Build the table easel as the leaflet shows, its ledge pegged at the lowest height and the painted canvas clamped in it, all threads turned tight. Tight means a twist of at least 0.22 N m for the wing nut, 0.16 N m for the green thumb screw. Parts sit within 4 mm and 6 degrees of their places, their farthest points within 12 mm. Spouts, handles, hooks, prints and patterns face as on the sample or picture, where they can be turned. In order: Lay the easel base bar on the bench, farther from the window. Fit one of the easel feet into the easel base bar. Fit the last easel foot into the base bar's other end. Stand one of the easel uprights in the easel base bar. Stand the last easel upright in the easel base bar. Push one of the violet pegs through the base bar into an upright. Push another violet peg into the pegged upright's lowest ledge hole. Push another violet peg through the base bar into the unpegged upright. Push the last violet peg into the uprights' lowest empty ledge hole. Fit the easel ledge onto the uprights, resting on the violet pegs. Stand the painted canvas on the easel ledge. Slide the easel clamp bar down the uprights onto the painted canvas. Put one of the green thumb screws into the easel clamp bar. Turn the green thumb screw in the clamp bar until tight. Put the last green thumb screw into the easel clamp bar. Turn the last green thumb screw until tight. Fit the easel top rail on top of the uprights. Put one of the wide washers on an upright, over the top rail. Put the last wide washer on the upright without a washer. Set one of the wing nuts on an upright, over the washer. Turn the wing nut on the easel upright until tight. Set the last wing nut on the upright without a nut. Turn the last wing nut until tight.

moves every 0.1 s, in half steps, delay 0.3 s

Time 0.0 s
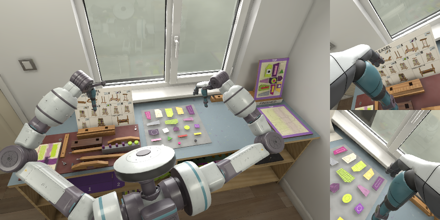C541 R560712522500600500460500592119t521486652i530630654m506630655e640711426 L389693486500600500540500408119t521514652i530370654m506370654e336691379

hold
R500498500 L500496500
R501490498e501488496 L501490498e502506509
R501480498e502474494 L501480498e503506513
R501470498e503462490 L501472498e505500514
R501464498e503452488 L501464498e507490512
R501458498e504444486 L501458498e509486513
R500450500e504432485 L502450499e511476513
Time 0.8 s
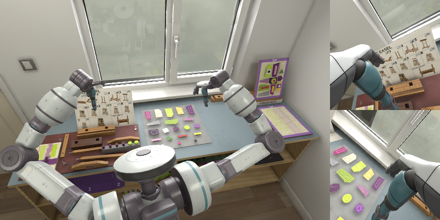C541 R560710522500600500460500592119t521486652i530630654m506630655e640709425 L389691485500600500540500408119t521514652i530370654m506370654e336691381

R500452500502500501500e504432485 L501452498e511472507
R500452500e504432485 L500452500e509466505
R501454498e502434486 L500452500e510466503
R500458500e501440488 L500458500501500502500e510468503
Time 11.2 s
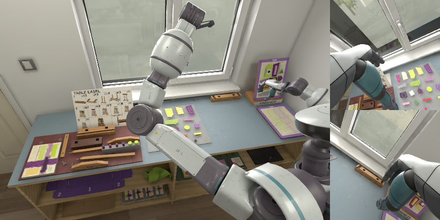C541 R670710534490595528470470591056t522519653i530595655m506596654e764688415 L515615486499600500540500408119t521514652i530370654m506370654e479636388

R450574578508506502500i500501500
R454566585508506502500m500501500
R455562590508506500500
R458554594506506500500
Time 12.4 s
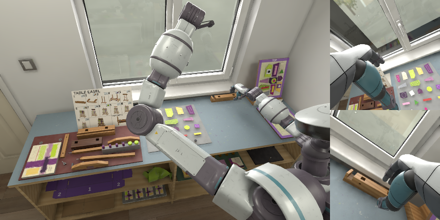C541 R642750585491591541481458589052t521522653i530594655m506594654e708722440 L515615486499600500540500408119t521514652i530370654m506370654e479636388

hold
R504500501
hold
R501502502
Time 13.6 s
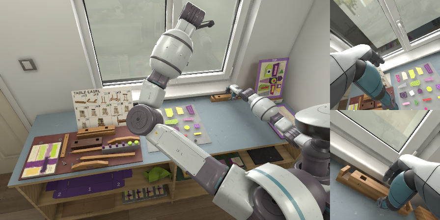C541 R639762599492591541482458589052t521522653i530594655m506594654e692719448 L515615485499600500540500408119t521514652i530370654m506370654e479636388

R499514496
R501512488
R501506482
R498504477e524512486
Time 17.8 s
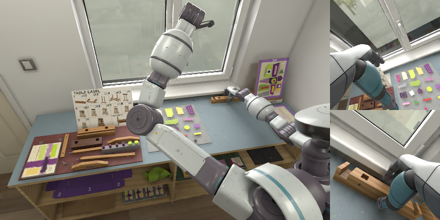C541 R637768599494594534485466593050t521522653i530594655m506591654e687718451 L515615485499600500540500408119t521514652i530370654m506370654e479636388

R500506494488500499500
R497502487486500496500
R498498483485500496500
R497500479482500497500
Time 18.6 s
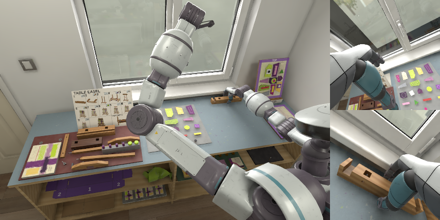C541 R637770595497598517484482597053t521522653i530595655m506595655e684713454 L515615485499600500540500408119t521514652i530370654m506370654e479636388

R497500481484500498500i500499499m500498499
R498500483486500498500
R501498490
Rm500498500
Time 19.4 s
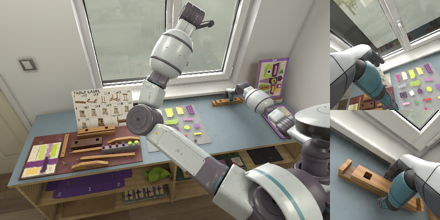C541 R636770588500600500484500599052t521522653i530594654m506594654e683711456 L515615485500600500540500408119t521514652i530370654m506370654e479636388

Rt500505500i500496501
Rt500504500i500499500
Rt500504500i500500499
hold
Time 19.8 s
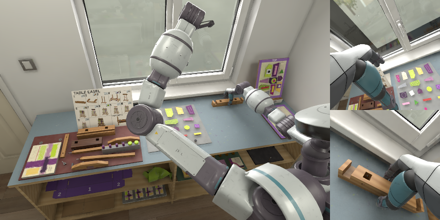C541 R636769588499600500484500599047t521526653i530592655m506595654e683711456 L515615485500600500540500408119t521514652i530370654m506370654e479636388

Rt500503500
Rt500503500i500501500
Rt500503500
Rt500503500
Rt500503500
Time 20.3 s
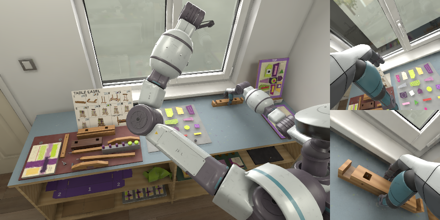C541 R636769588499600500484500599042t522531653i530592654m506595654e683711456 L515615485500600500540500408119t521514652i530370654m506370654e479636388

Rt499503500
Rt499503500
Rt500503499i500497500m500499500
Rt501516495i500489498m500494499
Rt503528490i500481496m500490498
Rt503531488i499479495m500489497
Rt503531489i499478495m500489497
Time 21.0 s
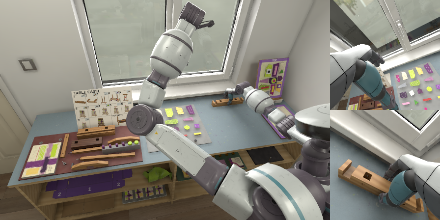C541 R636769588499600500484500599037t522536653i530592654m506594654e683711456 L515615485500600500540500408119t521514652i530370654m506370654e479636388

hold
Rm501489497
hold
hold
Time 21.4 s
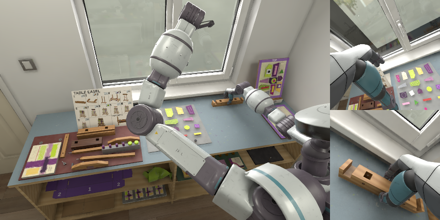C541 R636770588499600500484500599034t521537652i529591654m505592654e683711456 L515615485500600500540500408119t521514652i530370654m506370654e479636388

R499480498
R498458491
R493440465
R485440432e563520473
R480454404
R479468393
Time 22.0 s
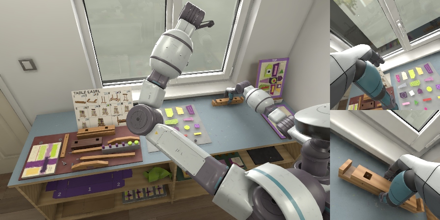C541 R636764587500600500484500599034t521537652i530591654m506592654e687711455 L515615486500600500540500408119t521514652i530370654m506370654e479636388

R479484387
R477488386
R477492384
R479496385e549524457
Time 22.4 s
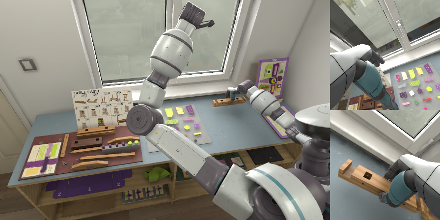C541 R633756570500600501484499599034t521537652i530591654m506592654e699717448 L515615485500600500540500408119t521514652i530370654m506370654e479636388

R480500383e544522458
R480504383e539522456
R479510385e533524455
R480516387e530522456
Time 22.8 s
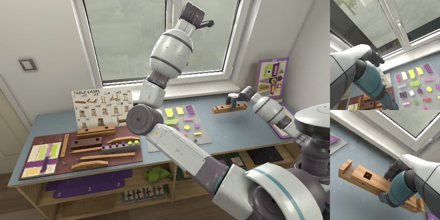C541 R628754547500600501484499599034t521537652i530591654m506592654e710724438 L515615486500600500540500408119t521514652i530370654m506370654e479636388

R484526388
R485534394
R490546421
R494552453
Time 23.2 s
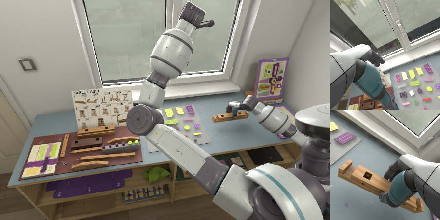C541 R624756524500600501484499599034t521537652i530591654m506592654e718728428 L515615485500600500540500408119t521514652i530370654m506370654e479636388

R497548479
R498536493
R501520498498500499500
hold
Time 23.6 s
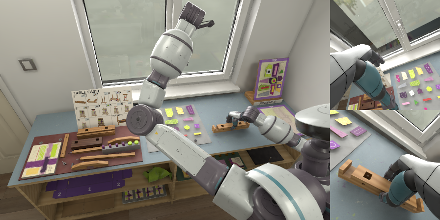C541 R622765507500600501484499599034t521537652i530591654m506592654e722733419 L515615485500600500540500408119t521514652i530370654m506370654e479636388

hold
hold
R500498500
hold
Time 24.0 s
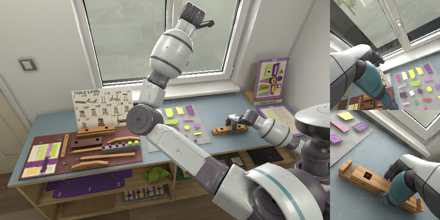C541 R622769506500600500484500599034t521537652i530591654m506592654e722735418 L515615485499600500540500408119t521514652i530370654m506370654e479636388

hold
hold
R500502500t503526491i500482496m500491498
Rt501511497i500492499m500496499
Rt500499500i500501500m500501500
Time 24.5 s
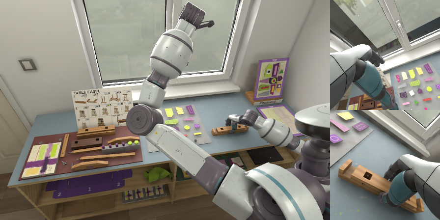C541 R622769506500600500484500599034t521537652i530591654m506592654e722735418 L515615485500600500540500408119t521514652i530370654m506370654e479636388

hold
R499500502i500501500m500501500
Rt500500499i500501500m500501500
Rt500499500i500502500m500502500
R500500500t500493500i500506500m500506500
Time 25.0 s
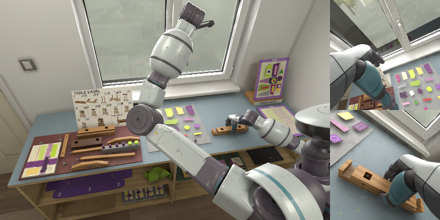C541 R622770506500600500484500599038t521534653i530592654m506594654e722735417 L515615485500600500540500408119t521514652i530370654m506370654e479636388

Rt500485500i500508500m500507500
Rt500487500i500505500m500505500
Ri500501500m500501500
Ri500498500m500499500
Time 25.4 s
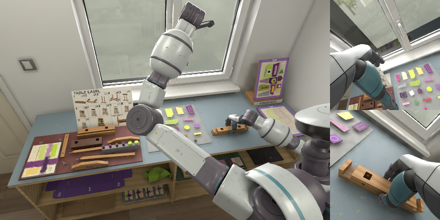C541 R622769506500600500484500599050t521528653i530598654m506599654e722735418 L515615485500600500540500408119t521514652i530370654m506370654e479636388

Rm500498500
R500492500i500497500m500497500
R500480500m500497500
R498464499
R498456499
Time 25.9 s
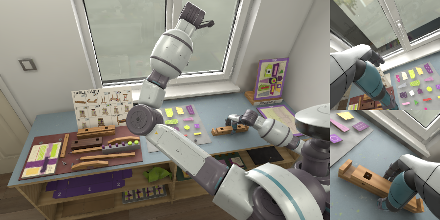C541 R622769506500600500484500599058t521520653i530598654m506599654e722735418 L515615485500600500540500408119t521514652i530370654m506370654e479636388

R500458500
R500468500
R500482500
R500492500
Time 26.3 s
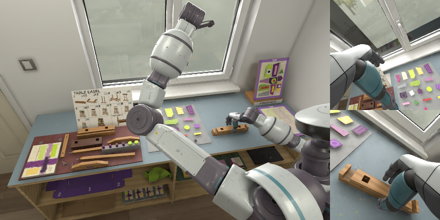C541 R622763506500600500484500599056t521520653i530596654m506597654e722734419 L515615485499600500540500408119t521514652i530370654m506370654e479636388

hold
hold
R502480501 L488518497t500499500i500501500m500501500e484500481
R504458501 L474540495500502500500t500496501i500504501m500505500e468500458
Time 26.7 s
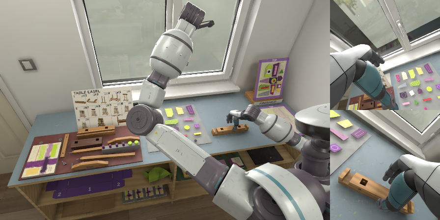C541 R622759506500600500484500599056t521520653i530596654m506597654e721733421 L515615485500600500540500408119t521514652i530370654m506370654e479636388

R518432501500496500500 L455566492t500493501i500507501m500508500e451506435
R535418499500492500500 L443580489501504498500t500491501i500509501m500510500e450524433
R563420498500490500500 L437598487499504498500t500489500i500510500m500511500e454552438
R581424501500488500500 L439596490501506498500t500489500i500510500m500511500e462560442
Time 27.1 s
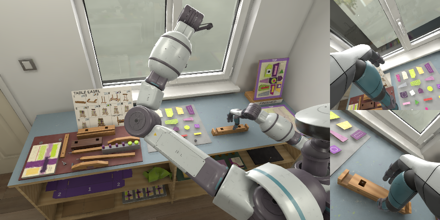C541 R622753506500600500484500599056t521520653i530596654m506597654e723730423 L512620485499600500539500408118t522511652i530373654m506373654e473636381

R595434501498488499500 L436596491t499489500i500510500m500511500
R600444498498488499500 L432598490500504500500t500489500i500511500m500511500
R602448498500488500500 L430598490500504500500t500489500i500511500m500511500
R603452501500490500500 L430596490500504500500t500489500i500510500m500511500
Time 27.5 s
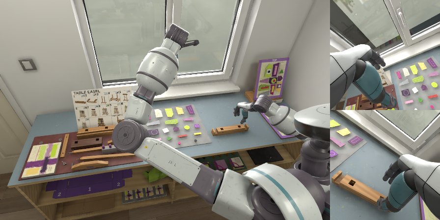C541 R633738506500600500477500597056t521520653i530596654m506597654e733722423 L501637483500600500537500407094t522499653i530385655m506385654e467644371

R605454501498490499500 L430594490500504500500t500489500i500510500m500511500
R605456501498490499500 L430594492500504500500t500490500i500511500m500511500
R603454501500490500500 L430594492500504500500t500491500i500511500m500511500
R603454501500490500500 L430596492500504500500t500491500i500511500m500506500
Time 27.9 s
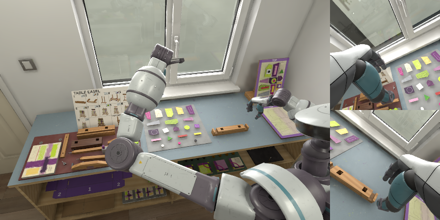C541 R657726506500600500468500595056t521520653i530596654m506597654e757703414 L485660481500600500533500406065t521485653i530399655m506400654e460659357

R598454504500490500500e536476450 L430596492500504500500t500491500i500506500m500505500
R590458503498490499500e517502461 L432596492501504498500t500499500m500502500
R571466505499492498500 L431596494500504500500t501489498i500510498m500507499
R550476505499494498500 L431596494500504500500t500499500i500501500m500502500
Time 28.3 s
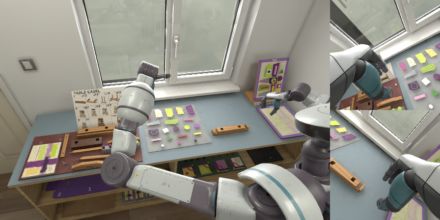C541 R676717506500600501462499592056t521520653i530596654m506597654e767692405 L472677480500600500531500405043t521475653i530411655m506411655e458665350

R524488502 L433598495500504500500t500496499i500503499
R508498500 L434598493502504501500t499503501i500496501
L436598493502504501500
L438600492502504501500
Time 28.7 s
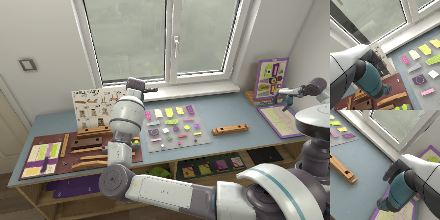C541 R691710506500600500456499590056t521520653i530596654m506597654e770693399 L458697478501600499528499404028t522466652i530420654m506416654e457672342

L441602495502504501500i500499500e505526489
L443602495500504500500
L446602494500504500500
L450608493499504502500
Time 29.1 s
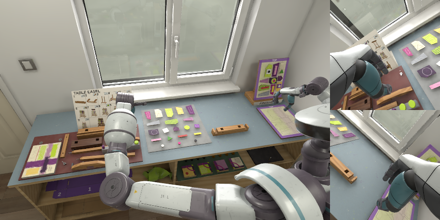C541 R692709506500600500456500590056t521520653i530596654m506597654e770693398 L443720476501600500524500403034t521469653i530416655m506415654e458681337

L458604493501504502500
L468596496
L482578497
L494556498e505516503
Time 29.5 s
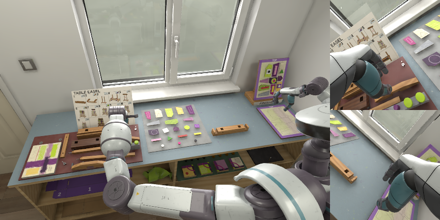C541 R692709506500600500456500590056t521520653i530596654m506597654e770693398 L433739475501600500522499402034t521469653i530416655m506415654e460686338

L500528500
hold
hold
L501500498
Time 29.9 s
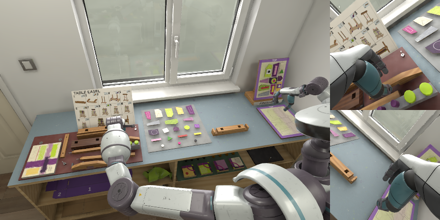C541 R692709506500600500456500590056t521520653i530596654m506597654e770693398 L429756475501600500521500402034t521469653i530416655m506415654e463692339

hold
hold
L501510502500502500500
L503520505
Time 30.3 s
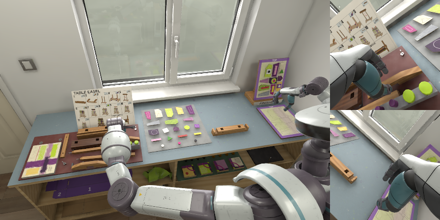C541 R692709506500600500456500590056t521520653i530596654m506597654e770693399 L429757475500600500521500402034t521469653i530416655m506415654e462692339

L503528505
L499526502
L498522499
L498518499
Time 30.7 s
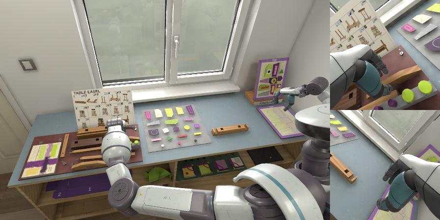C541 R692709506500600500456500590056t521520653i530596654m506597654e770693399 L429760475501600500520500402034t521469653i530416655m506415654e463693340

L500512500
hold
hold
Lt500497500i500502500m500502500
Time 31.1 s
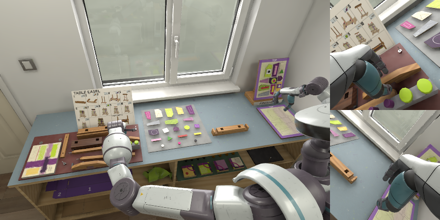C541 R692709506500600500456500590056t521520653i530596654m506597654e770693399 L429763476500600500520500402034t521469653i530416655m506415654e464695341

Lt500494500i500506500m500505500
hold
Lt500495500i500506500m500505500
Lt500495500i500506500m500505500
Lt500495500i500506500m500505500
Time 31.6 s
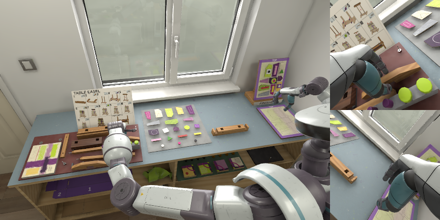C541 R692709506500600500456500590056t521520653i530596654m506597654e770693399 L429764475500600500520500402027t521466653i530419655m506418654e464695341

Lt500495500i500501500m500505500
Lt500499499i500503499m500500499
Lt501486496i500510497m500504498
Lt503474490i500519493m500508496
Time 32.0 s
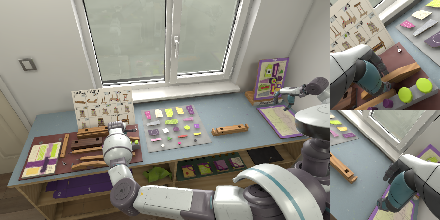C541 R692709506500600500456500590056t521520653i530596654m506597654e770693399 L429764476500600500520500402018t521462654i530424655m506423655e464695341

Lt504465485i499524490m500511495
Lt504466486
Lt504467487
Lm501511495
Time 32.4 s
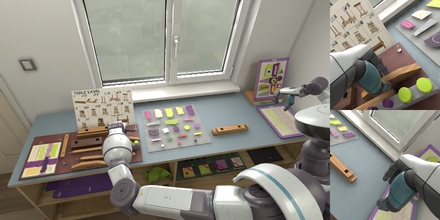C541 R692709506500600500456500590056t521520653i530596654m506597654e770693399 L429764475500600500520500402015t521460653i530425655m506424654e464695341

hold
L500496500
L500482500
L500464500
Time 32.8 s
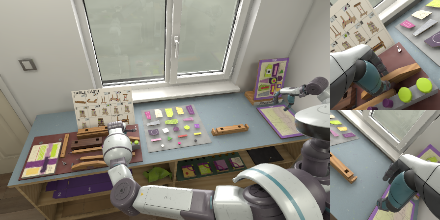C541 R692709506500600500456500590056t521520653i530596654m506597654e770693399 L429764475500600500520500402014t521459653i528425655m506424654e464695341

L500448500
L500440500
L500444500
L502456501
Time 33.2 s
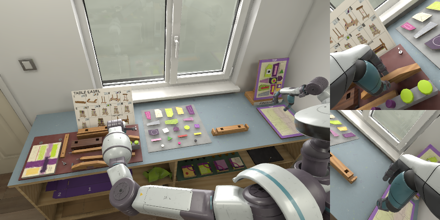C541 R692709506500600500456500590056t521520653i530596654m506597654e770693399 L429760476500600500520500402014t521459653i528425655m506424654e464694341

L500478500
hold
hold
hold
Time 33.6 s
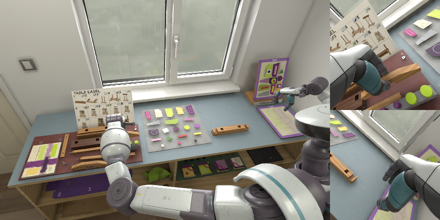C541 R692709506500600500456500590056t521520653i530596654m506597654e770693399 L429749475500600500520500402014t521459653i528425655m506424654e462690339

L522498502500504500500e497494495
L547498504500510500500
L576496510500514500500
L596498513500518500500
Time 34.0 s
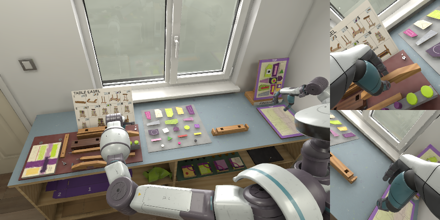C541 R692709506500600500456500590056t521520653i530596654m506597654e770693399 L430749476501600500519500402014t521459653i528425655m506424654e461690339

L611496517500520500500
L614496516501522498500e505506505
L616492516501522498500e505504512
L614490516500520500500e506506516
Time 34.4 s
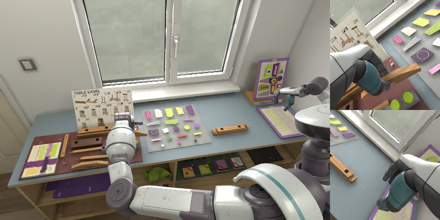C541 R692709506500600500456500590056t521520653i530596654m506597654e770693399 L446749478500600501509501400014t521459653i528425655m506424654e462690338

L616492516498520499500e508510523
L615490518499522498500e511510528
L617488519501522498500e515510531
L615490518501520498500e516510533
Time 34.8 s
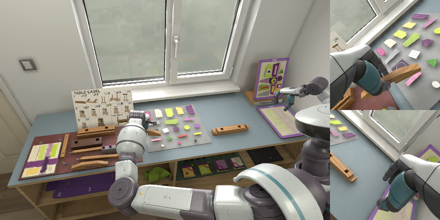C541 R692709506500600500456500590056t521520653i530596654m506597654e770693399 L469747481500600501494501400014t521459653i528425655m506424654e463692340

L615488518500520500500
L613488518498522499500
L615486520500522500500
L615486520501520498500
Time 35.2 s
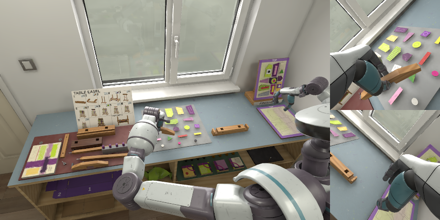C541 R692709506500600500456500590056t521520653i530596654m506597654e770692399 L494745485500600501479501402014t521459653i528425655m506424654e465694346

L615486520501520498500e525506552
L615486520501520498500e527502555
L615486520500520500500
L615486518498522499500
